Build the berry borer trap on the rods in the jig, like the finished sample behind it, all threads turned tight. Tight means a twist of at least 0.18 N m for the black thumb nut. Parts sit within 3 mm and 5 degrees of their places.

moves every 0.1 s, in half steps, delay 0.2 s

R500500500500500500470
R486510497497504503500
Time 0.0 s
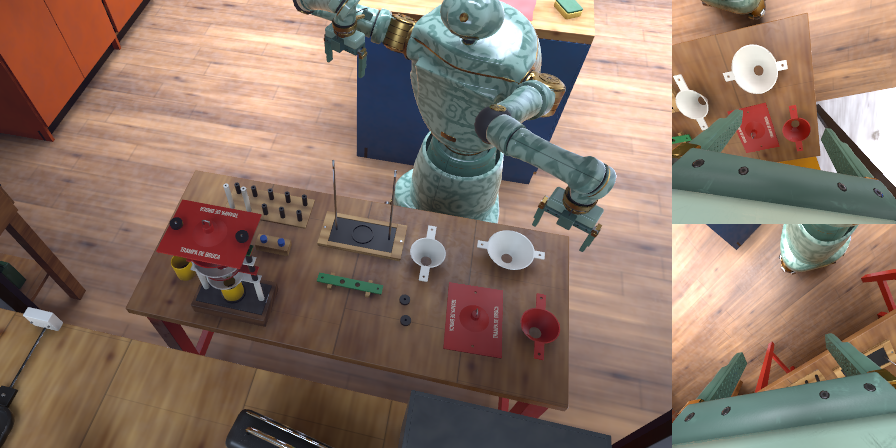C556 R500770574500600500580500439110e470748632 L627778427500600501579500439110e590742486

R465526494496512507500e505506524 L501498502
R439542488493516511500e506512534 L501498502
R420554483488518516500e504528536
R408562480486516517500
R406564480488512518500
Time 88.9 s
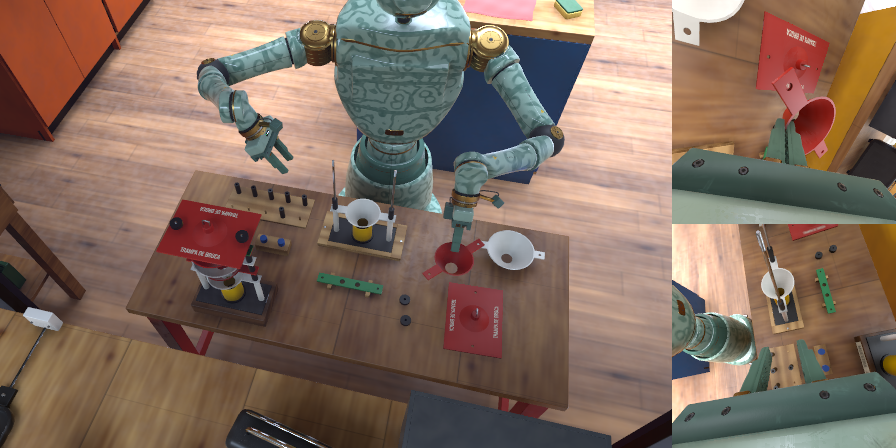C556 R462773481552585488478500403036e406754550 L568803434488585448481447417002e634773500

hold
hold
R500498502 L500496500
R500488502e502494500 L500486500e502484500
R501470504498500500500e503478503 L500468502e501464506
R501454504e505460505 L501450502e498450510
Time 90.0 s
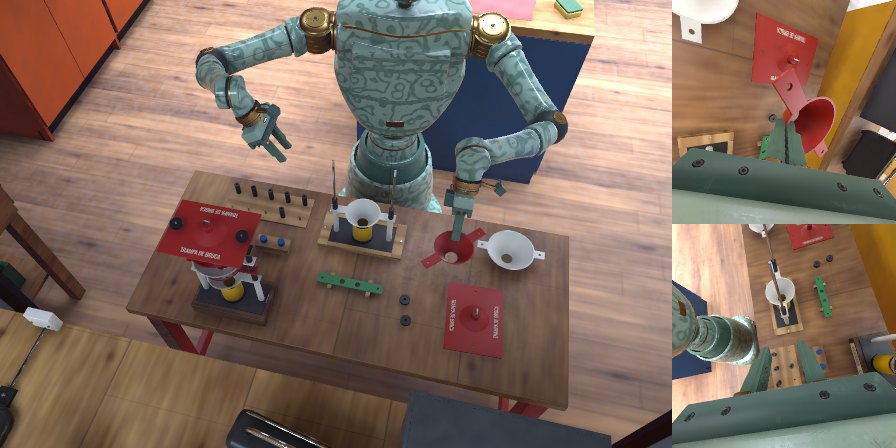C556 R462762481552584487478499403036e407744551 L567791434487585448480447418002e633761502

Re503474503 Le495478511
L500500500
R500502500502500500500
hold
hold
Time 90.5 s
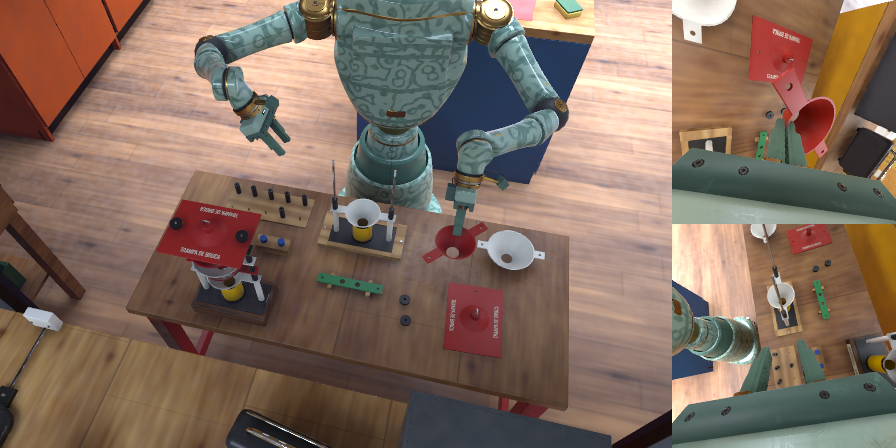C556 R462756481552584488478499402036e408737551 L567786434487585448480447418002e632754504

L486476497500504500500
L467454490500510500500
L447436487500518500500
L435426489500524502500
L425424496498528501500
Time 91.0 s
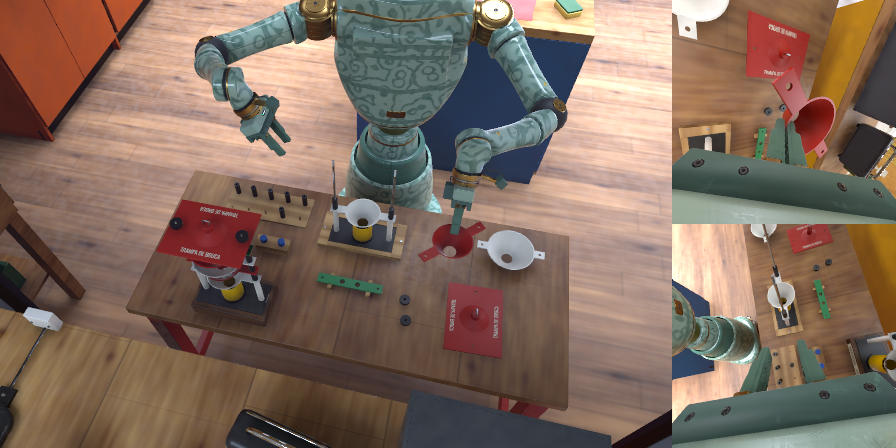C556 R462756481552585488478500402036e408737551 L564782433486585449477447418002e629752502

L421430506498532500500
L419442522500534500500
L417452538500534502500
L421466557500534502500
L425478573500536502500
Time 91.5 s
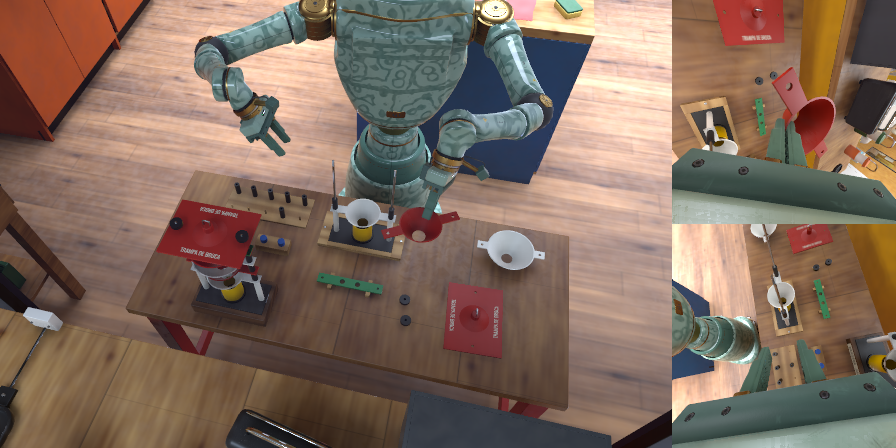C556 R462756481552585488478500402036e408737551 L544764433473585455456447427002e616742496

L435490583500534500500
L441498591500530500500
L451502595500528500500
L457506595500526500500
L467504578502520500500
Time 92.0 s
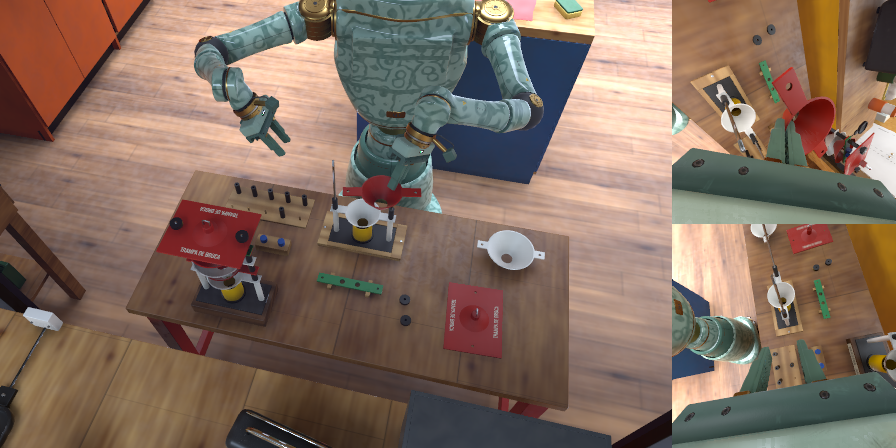C556 R462756481552585488478500402036e408737551 L525759453460584465436446445002e610741495

L478502558502514500500
L490500533
L497500512500502500500
hold
hold
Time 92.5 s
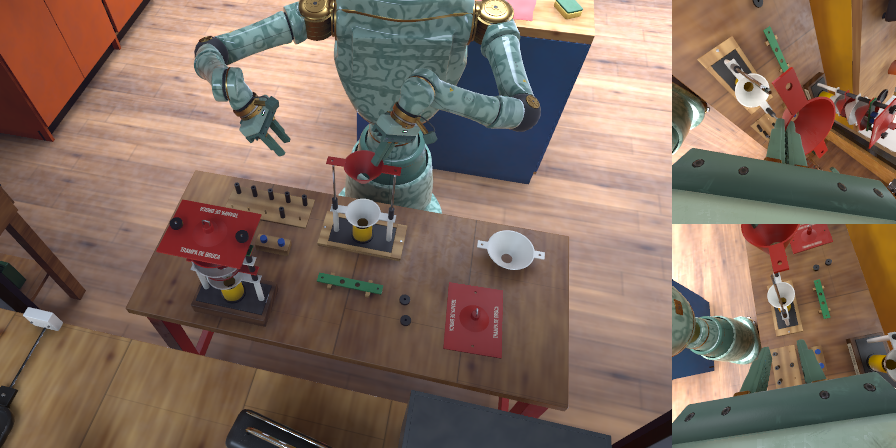C556 R462756481552585488478500402036e408737551 L517760471454584472428446456002e609742495

hold
L503500513500502500500
L505502524
L504506519
L502512509
R500500500 L501514502
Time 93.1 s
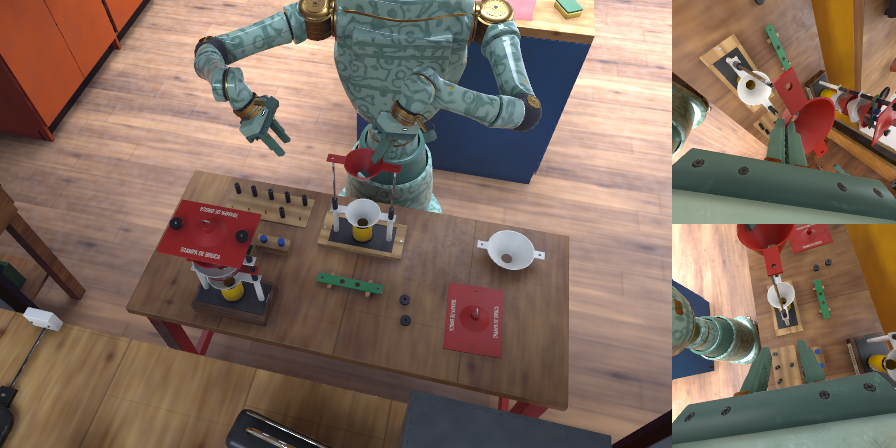C556 R462756481552585488478500402036e408737551 L518760473454584472428446456002e609742495

L501512502
L501512502
L500512500
L500508500
hold
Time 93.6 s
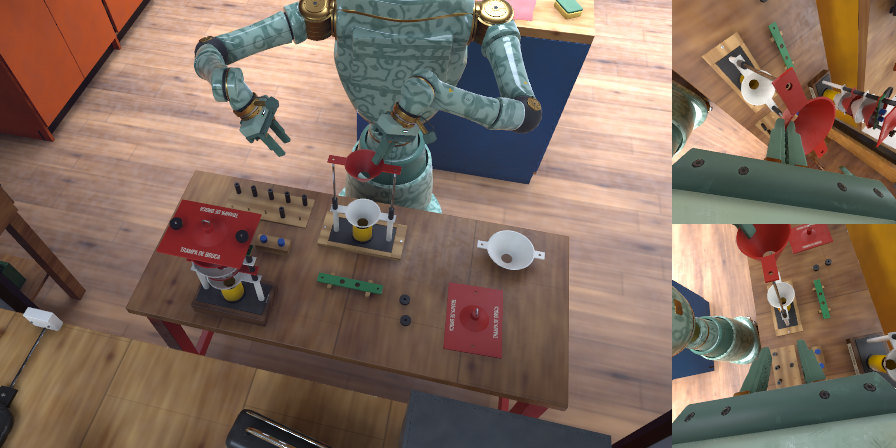C556 R462756481552585488478500402036e408737551 L518764474454585472428447456002e610744495

hold
hold
L500524500e501526504
L500550500e502546511
L500566502
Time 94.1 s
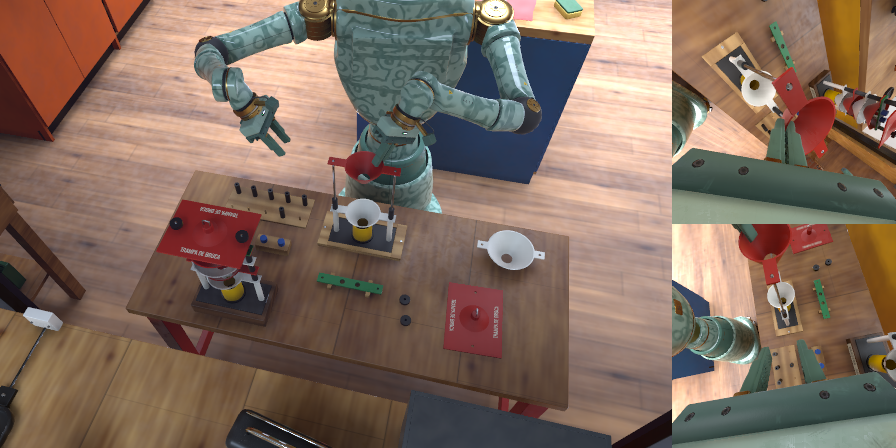C556 R462756481552585488478500402036e408737551 L518765474454584472428446456002e610745495

L501570502
L501572502
L500574500
L500574500
L500572502
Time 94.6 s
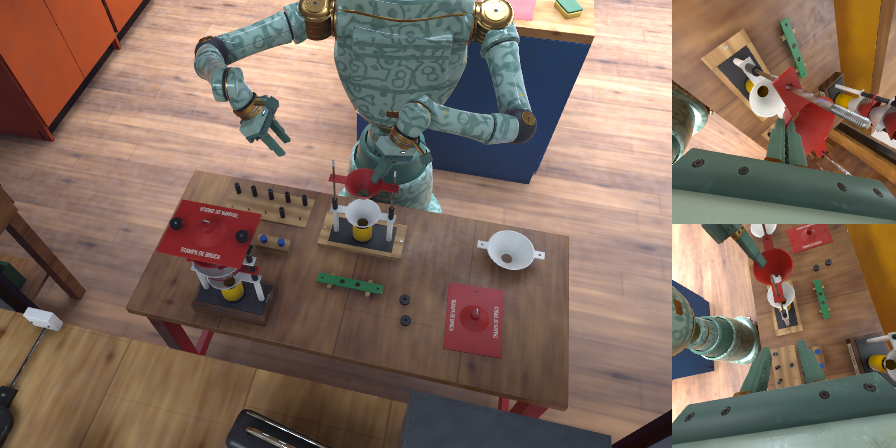C556 R462756481552585488478500402036e408737551 L518784474454585472428447456002e611758499

L501566502
L502558500
L502542500
L500526502
L500510502
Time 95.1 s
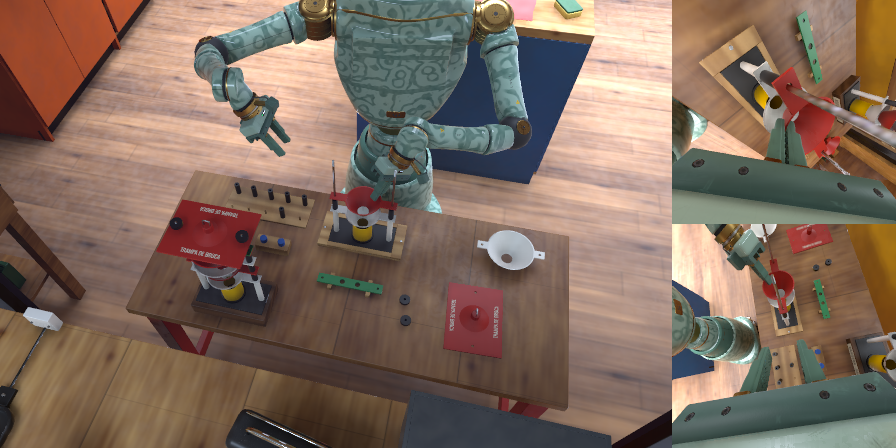C556 R462756481552585488478500402036e408737551 L518802474454585473428447456002e612769504

hold
hold
L500502500500500500522
hold
hold
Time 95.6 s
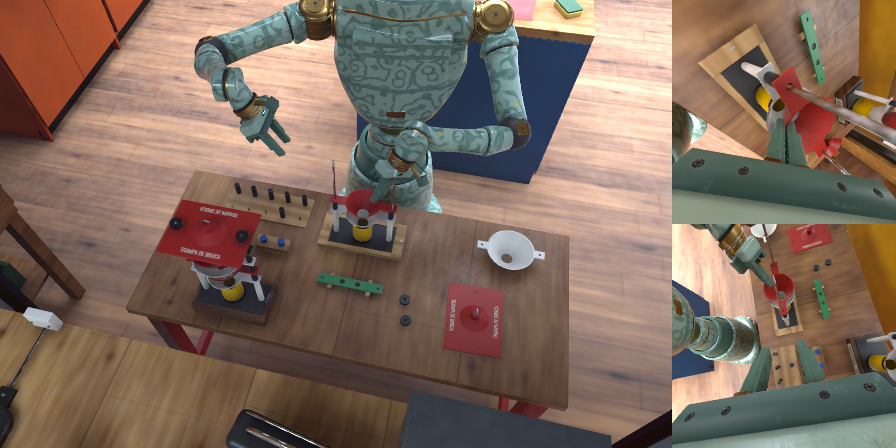C556 R462756481552585488478500402036e408737551 L518804474454584472428446456002e613771506

hold
R499502504 L503494503
R491524510500494500500 L512474509
R481550518500488500500 L524456518
R471574526500484500500 L543460535
R465588533500480500500 L558472549
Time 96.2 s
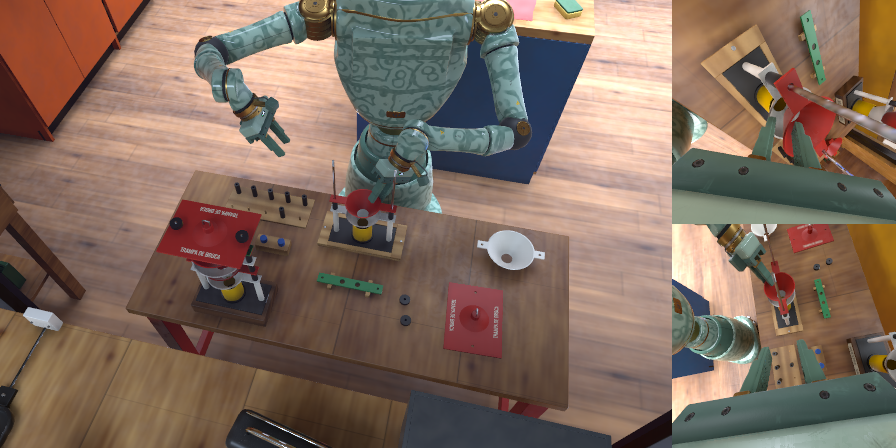C556 R461758482552585489479500402036e408737552 L519802475454584472428446457024e614770505

R465596535500478500500 L576484559e576500526
R463596534500476500500 L588494562
R461598536500476500500 L599500552
R463598536500478500500 L605502533
R463598534500478502500 L605502500
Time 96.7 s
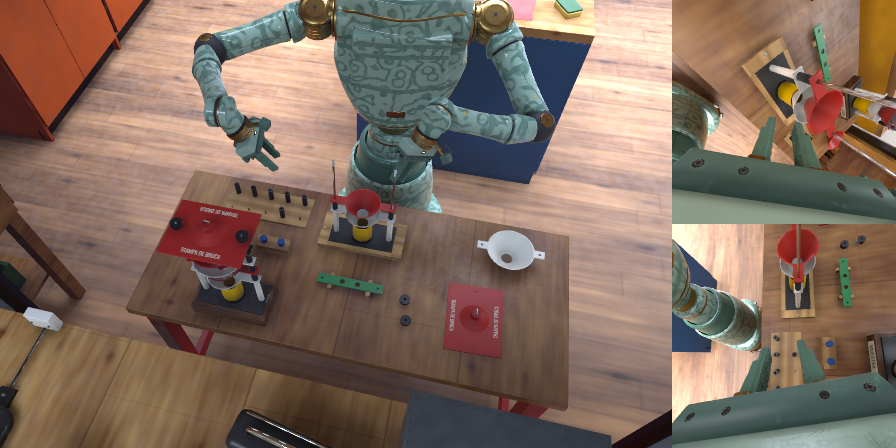C556 R452782490554584499498500400036e405742562 L536795487454584471428446457024e631768510

R463598534500478502500 L600502470
R461598534500478500500 L579500455
R463592532500478500500 L549500458
R469578528500482502500 L525500473
R477556519500488502500
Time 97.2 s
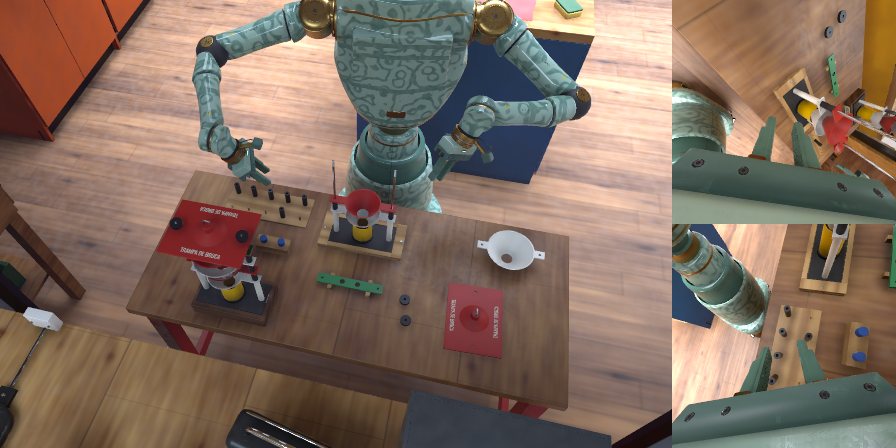C556 R442809499553584510519499402036e405747565 L561796486454584472428446457024e655761524

R487530511 L502498500500500500500
R495508503500498500500
L500500500
R502498500
R502502500
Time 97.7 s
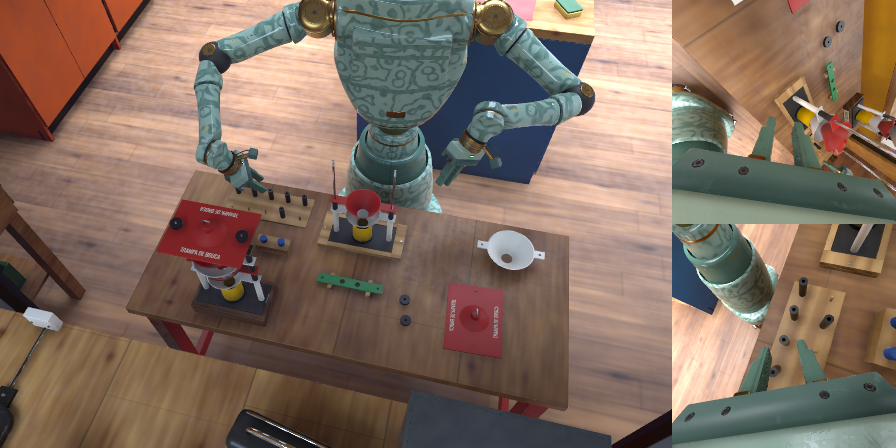C556 R437822503552584515528499404036e406750564 L565795482454584472428446457024e656760525

R509518504
R517536506
R519544507
R519542507500500502500
R517536506
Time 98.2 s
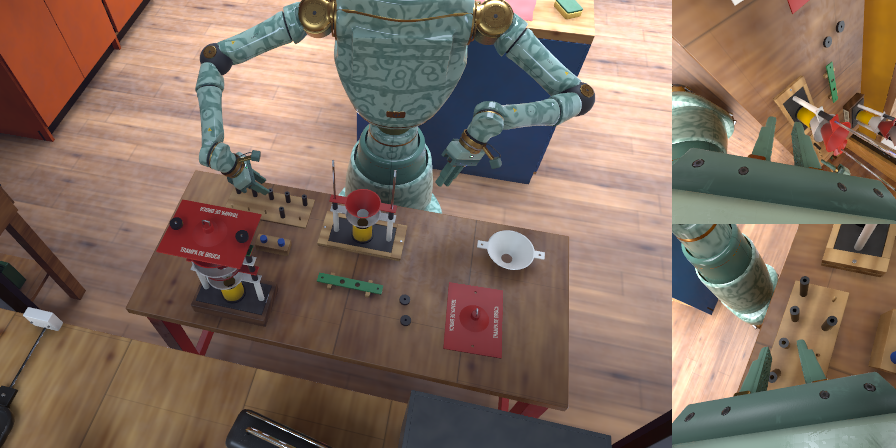C556 R439826504552584515528499404036e407752564 L565796482454584472428446456024e656760525

R513530505
R507518504
hold
hold
R500498500500500500474
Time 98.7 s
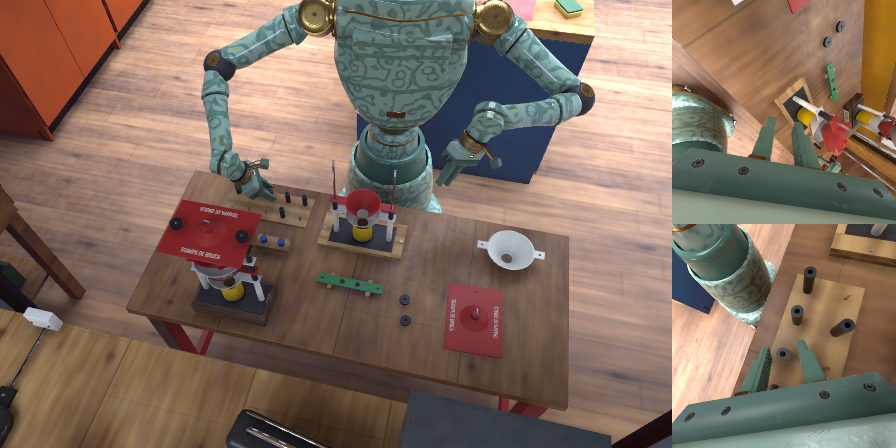C556 R443835505551585515528500404036e408756563 L564796482454584472428446456024e656760525

hold
hold
hold
R500496500
R502476500500500500495
R504450499500502500500
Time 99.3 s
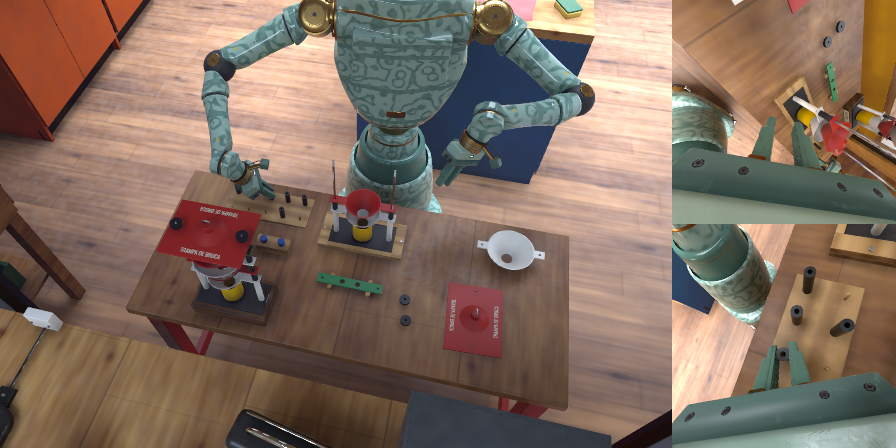C556 R443835505551585515528500404015e408756563 L564796482454584472428446456024e656760525

R515426489500508500500
R529412482500514500500
R543410473500516498500
R551416469500516498500
R553418465500514498500
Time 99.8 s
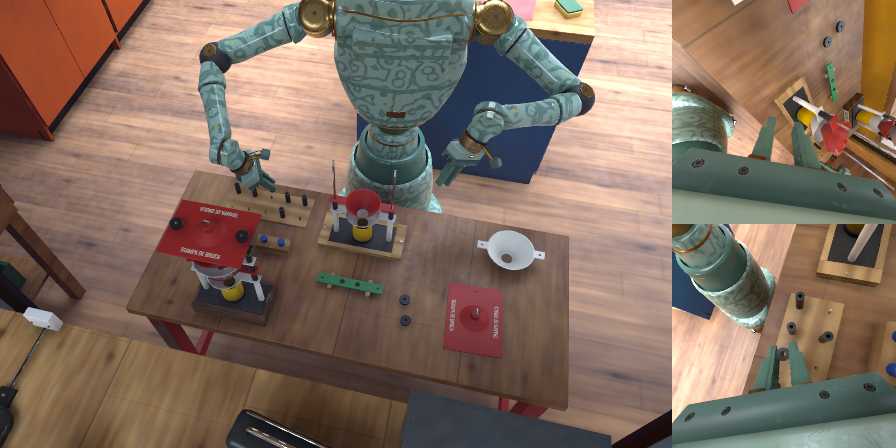C556 R446821503551585512523500403015e406750565 L564796482454584472428446456024e656760525

R556418464500516500500
R558418464500516500500
R556418464500516498500
R556420464500514498500
R556418464498516500500
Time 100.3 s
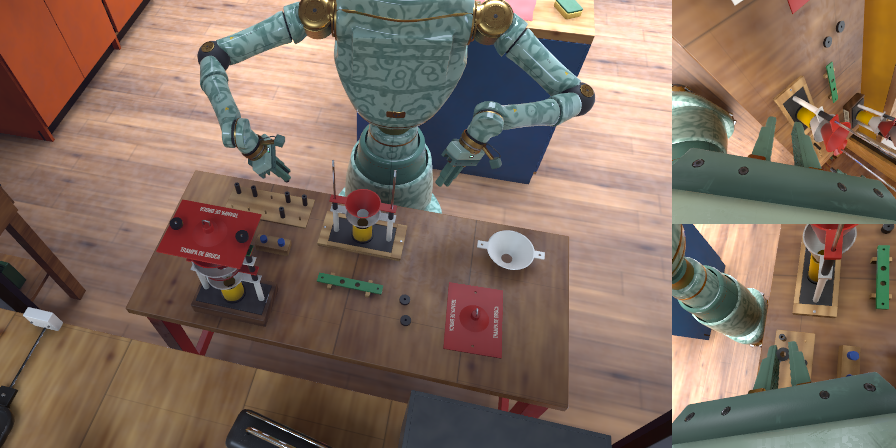C556 R460798493553585504508500400015e406747560 L564796482454584472428446456024e656760525

R556418464498516500500
R554418464500516500500
R553416465500516498500
R553416465500516498500
R553416465500516500500
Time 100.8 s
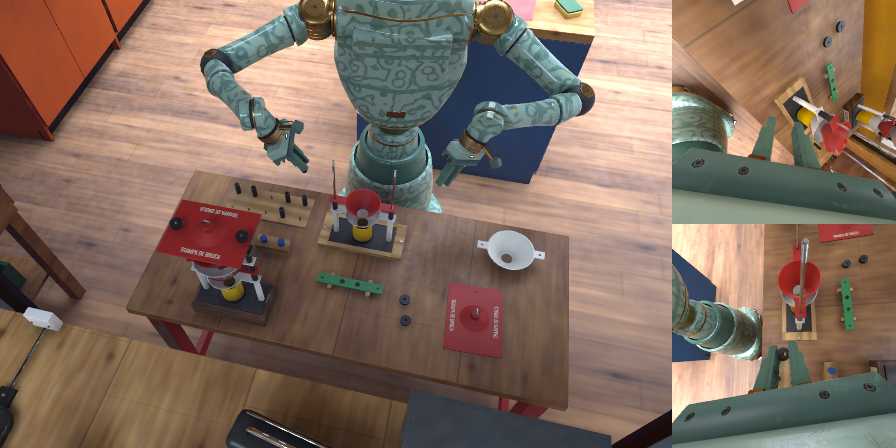C556 R475776484553585497494500400015e411745548 L564796482454584472428446456024e656760525

R551420467498516500500
R541434475498514500500
R529452482500510500500
R514474491
R505492497
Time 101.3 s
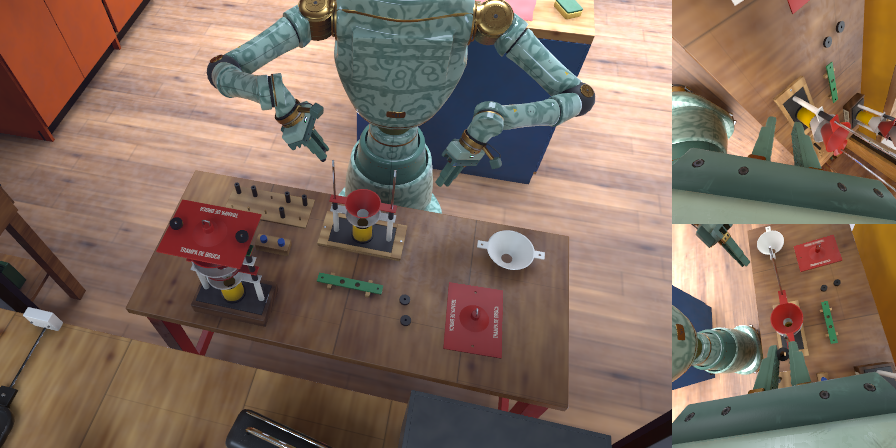C556 R488755475552585489480500402015e419739534 L565796482454584472428446456024e656760525

hold
hold
hold
hold
R513498499
R523500497
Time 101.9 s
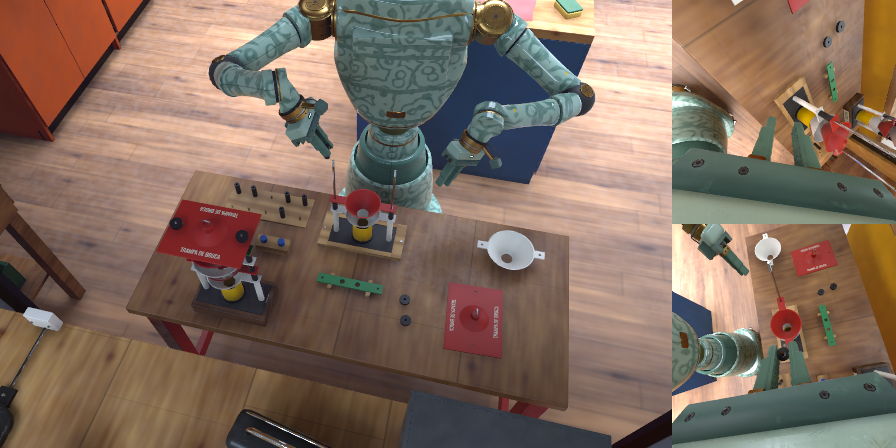C556 R490751474552585489478501403015e421737532 L565796482454584472428446456024e656760525

R521506499
R510510500
R504512501
R501512502
R500512502
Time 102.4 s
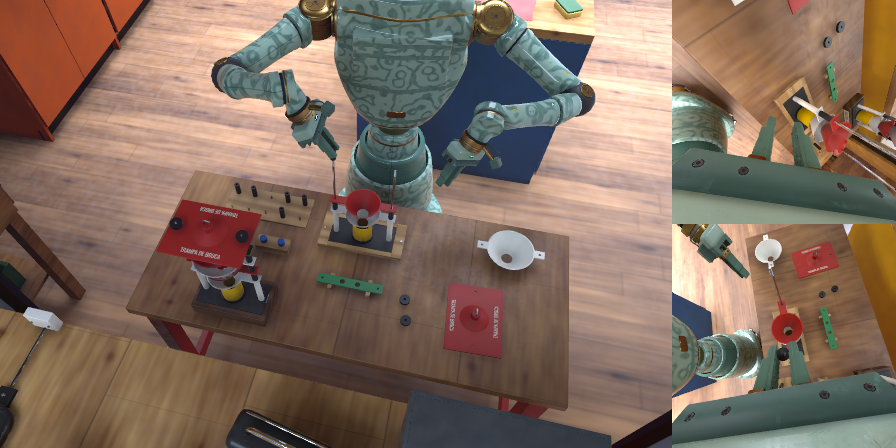C556 R494753473552585489478501403015e422738530 L565796482454584472428446456024e656760525

R500512500
R500510500
R500504500500500500504
hold
R500498502
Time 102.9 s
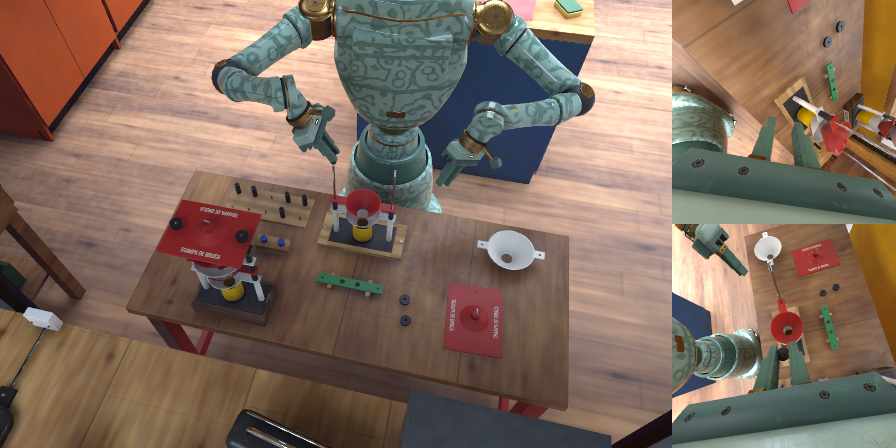C556 R494756473552585489478501402015e422740530 L564796482454584472428446456024e656760525

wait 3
R500524500
R500548500
R500564502
R500572502
R500572500
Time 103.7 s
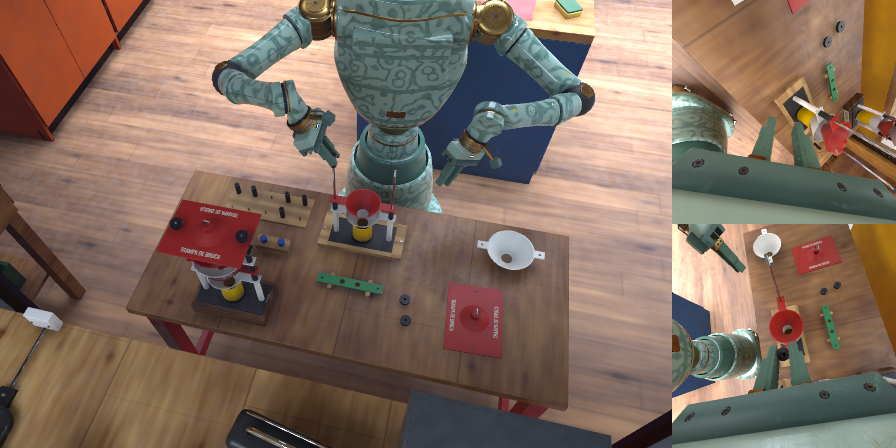C556 R494761473552585489478501402015e422742531 L565796482454584472428446456024e656760525

R500572500
R500572500
R502572500
R500564502
R500556502
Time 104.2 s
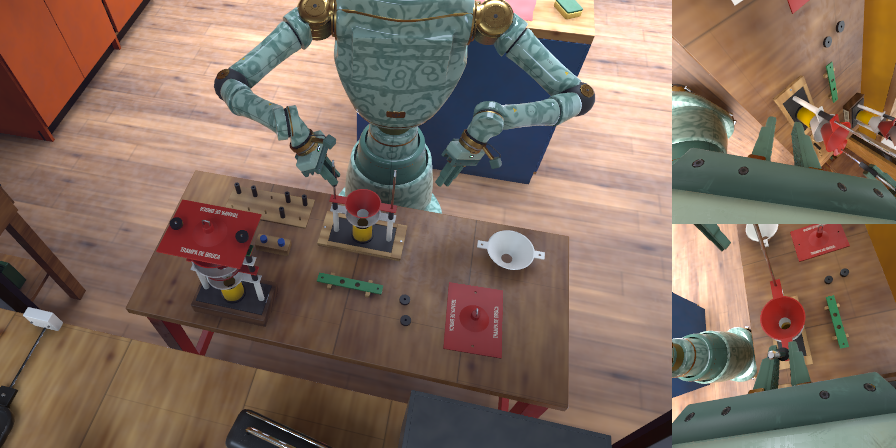C556 R494781473552585489478501402015e421751535 L564796482454584472428446456024e656760525

R500540500
R500524500
R500510500
hold
hold
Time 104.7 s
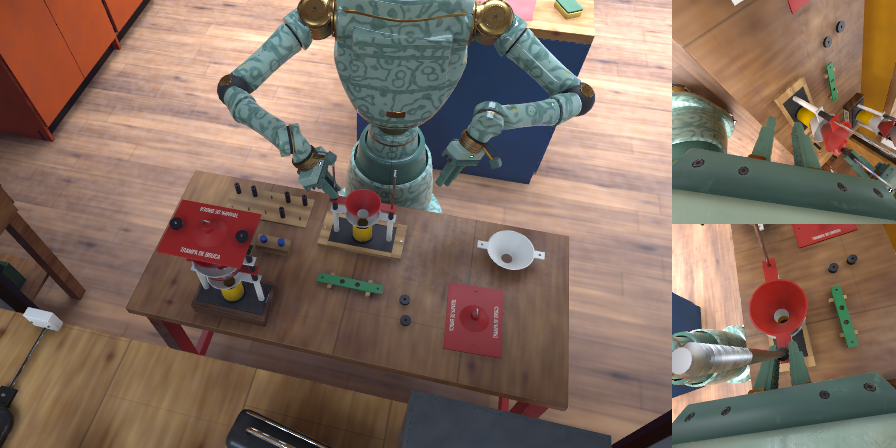C556 R494794473552585489478501403015e421757537 L565796482454584472428446456024e656760525

hold
R500504502500500500522
hold
hold
R502498500
R493488503
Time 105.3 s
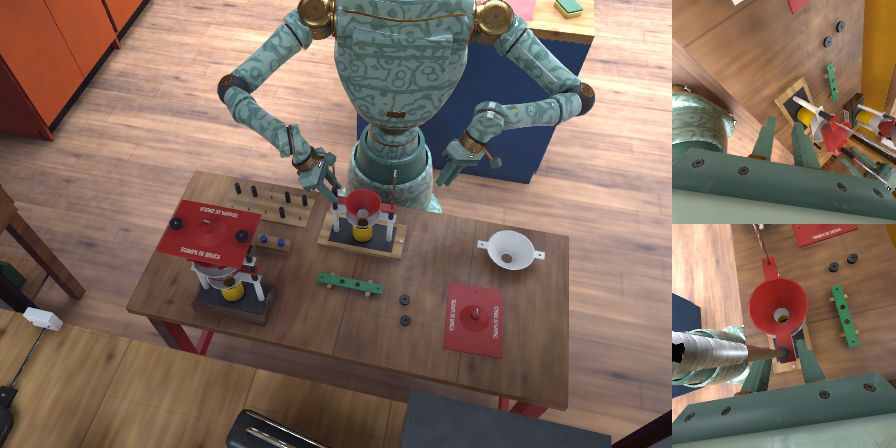C556 R494795473552584489478501403037e421757538 L565796482454584472428446456024e656760525

R476474507
R465468510500498500500
R462472512500496500500
R463490516500492500500
R468514523500488500500
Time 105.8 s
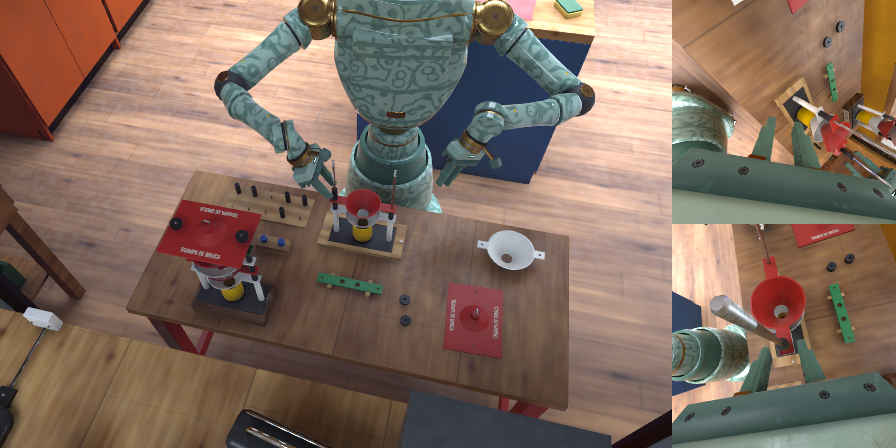C556 R490791474552584489478501402037e419755540 L564796482454584472428446456024e656760525

R465540533500482500500
R457560541500474500500
R452572548500468500500
R451578550500466500500
R451578552500466500500
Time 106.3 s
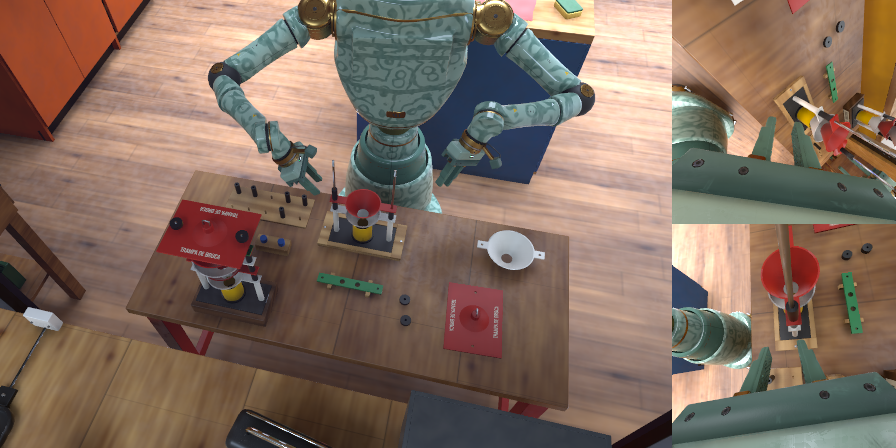C556 R480797481554584496492500400037e414754547 L565796482454584472428446456024e656760525

R449576552500466500500
R454566545500470500500
R465554537501478502500
R478534524501486502500
hold
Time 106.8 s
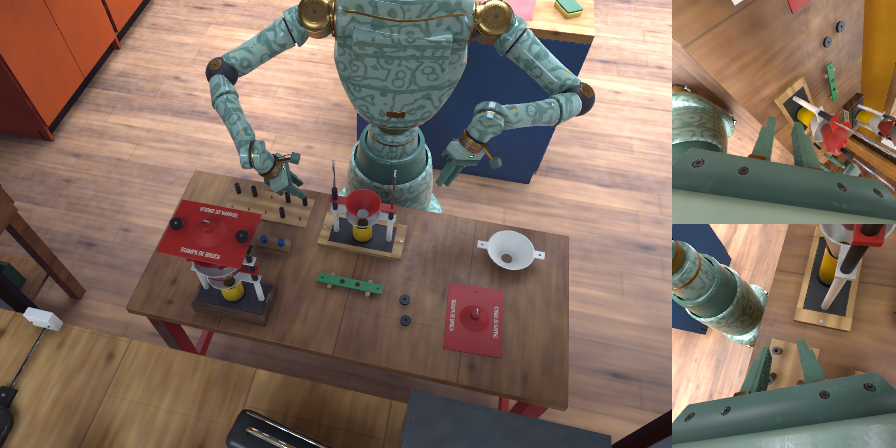C556 R467817494553584512523499403037e411756555 L564796482454584472428446456024e656760525

R498502501500498500500
R500498500
hold
R506510501
R514530503
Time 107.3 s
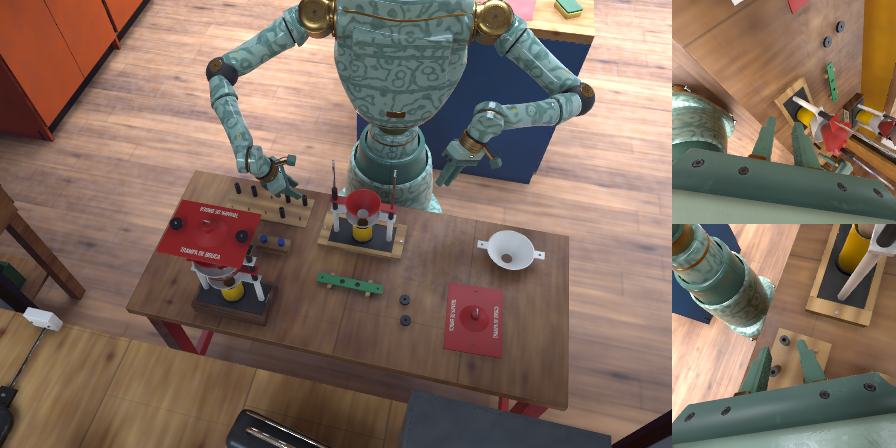C556 R464822497552584516529500404037e411757555 L564796482454584472428446456024e656760525

R519542507
R519542507
R517538506
R515534506
R511524505
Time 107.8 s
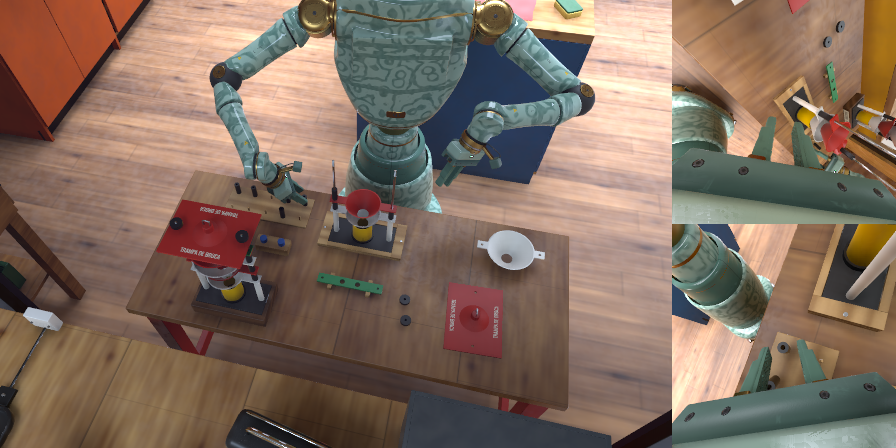C556 R468831498552584516529500404037e413761555 L564796482454584472428446456024e656760525

hold
R500502500
R500500500
hold
R500498500500500500474
hold
